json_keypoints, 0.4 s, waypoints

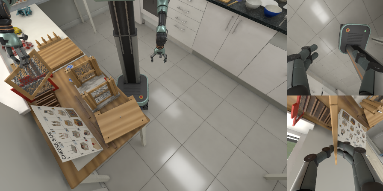R 507 -451 1224, 46 -4 -89, 21 98 6, 1, tips 0 -9 145, 12 9 146, -12 10 146. L 113 289 830, 1 0 -100, 0 -100 0, 90, tips 0 54 145, 12 -53 147, -12 -53 147. Base. Camera 1003 168 1734, -51 -1 -86, 1 100 -2
{"right": {"points": [452.3, -445.8, 1330.4, 504.9, -461.4, 1223.1, 509.3, -440.5, 1224.4], "thumb": [0.0, -8.9, 145.0], "index": [11.5, 9.4, 146.4], "middle": [-11.5, 9.9, 146.1]}, "left": {"points": [112.6, 289.1, 950.2, 113.3, 233.6, 830.4, 113.3, 343.6, 830.0], "thumb": [0.0, 54.2, 145.3], "index": [11.5, -53.0, 147.0], "middle": [-11.5, -53.0, 147.0]}, "base": [0.0, 0.0, 0.000]}

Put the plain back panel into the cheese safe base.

{"right": {"points": [427.6, -378.7, 1344.9, 482.0, -368.4, 1238.0, 477.3, -349.0, 1239.3], "thumb": [0.0, 14.6, 130.8], "index": [11.5, -9.4, 136.7], "middle": [-11.5, -7.8, 137.6]}, "left": {"points": [112.6, 289.1, 950.3, 113.4, 233.4, 830.6, 113.4, 343.4, 830.0], "thumb": [0.0, 54.1, 146.1], "index": [11.5, -53.3, 146.9], "middle": [-11.5, -53.3, 146.9]}, "base": [-0.1, 0.2, 0.000]}
